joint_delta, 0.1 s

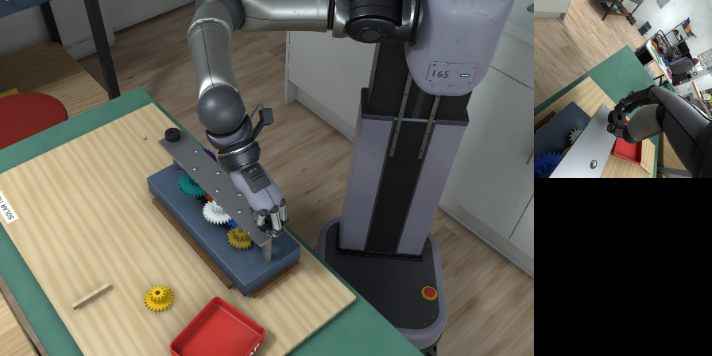R joints 150 91 32 106 -72 -60 -33, 447 -316 1017, 0 0 -100, 73 68 0, 21, tips 13 23 104, 20 57 105, 4 57 105, -8 36 46. Torso joints 815. Base. Camera 1004 -263 1730, -67 -6 -74, -10 99 1

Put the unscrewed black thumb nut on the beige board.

R500499500500499498502485t502526489i498487496m500488495r500500500 B500500500
